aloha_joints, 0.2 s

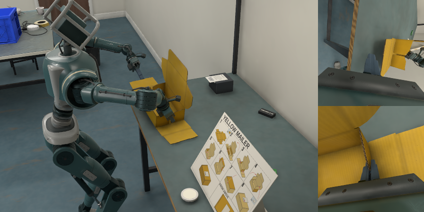R joints 97 47 -121 114 -122 46 82, 483 -160 29, 43 21 -88, 6 -98 -20, 2. L joints 75 76 -92 97 -49 51 -2, 458 295 71, 22 -69 -69, -9 -71 70, 0. Torso joints 370. Base. Camera -84 -1726 1090, 26 82 -51, 94 -33 -4
[1.300, 1.332, -1.603, 1.689, -0.853, 0.893, -0.028, 0.00, 1.694, 0.823, -2.112, 1.994, -2.137, 0.797, 1.425, 0.02, 0.370, 0.000, 0.000, 0.000]

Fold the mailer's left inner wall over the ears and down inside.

[1.340, 1.263, -1.732, 1.696, -0.850, 0.774, -0.030, 0.00, 1.683, 0.827, -2.126, 1.997, -2.199, 0.769, 1.476, 0.00, 0.367, 0.000, 0.000, 0.001]
